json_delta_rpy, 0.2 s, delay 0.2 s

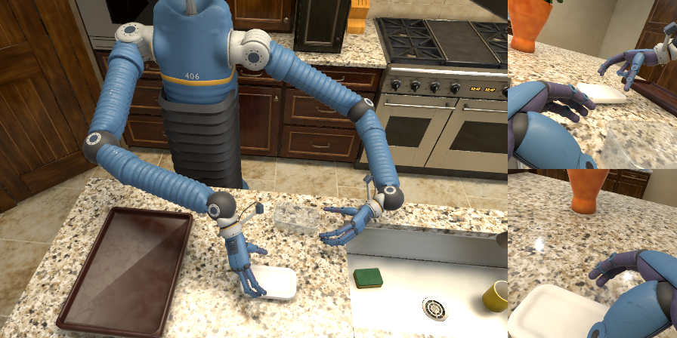R 826 361 74, 0 56 -83, 100 0 -1, 114, tips 15 -23 140, 24 106 142, 6 106 142, -9 31 71. L 615 555 54, -6 -91 -41, -98 13 -15, 116, tips 15 24 140, 23 -108 143, 6 -109 142, -10 -107 137. Camera 1316 384 1024, -69 -7 -72, -10 99 0

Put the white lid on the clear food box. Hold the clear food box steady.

{"right": {"position": {"x": 0.4, "y": 5.1, "z": -12.2}, "rotation": {"roll": 0.0, "pitch": -0.1, "yaw": 0.0}, "grip": 0.95}, "left": {"position": {"x": 1.2, "y": -12.9, "z": -6.5}, "grip": 0.98}}
